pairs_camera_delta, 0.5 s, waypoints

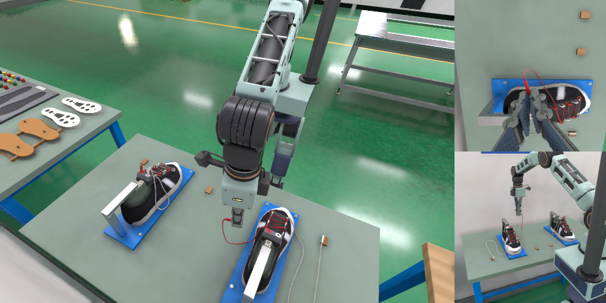R 25 156 520, -1 70 71, 19 -70 69, 4. Base. Camera 698, 2 -71 -71

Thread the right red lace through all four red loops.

position x=+66 y=+53 z=-12 rotation rx=-0.5 ry=+10.4 rz=+10.1 grip=-4
